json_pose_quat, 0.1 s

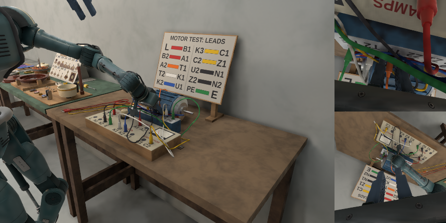R 426 -195 469, 35 34 -87, -93 19 -31, 20. L 624 93 85, 52 46 -72, -66 75 0, 19. Base. Camera 556 -858 456, 11 92 -37, 99 -11 0
{"right": {"position": [0.426, -0.195, 0.469], "rotation": [0.253, -0.636, 0.728, 0.011], "gripper": 0.020}, "left": {"position": [0.624, 0.093, 0.085], "rotation": [0.353, -0.327, 0.866, 0.134], "gripper": 0.019}, "base": [0.000, 0.000, 0.000]}

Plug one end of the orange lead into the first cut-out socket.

{"left": {"position": [0.624, 0.094, 0.087], "rotation": [0.353, -0.327, 0.867, 0.133], "gripper": 0.026}}
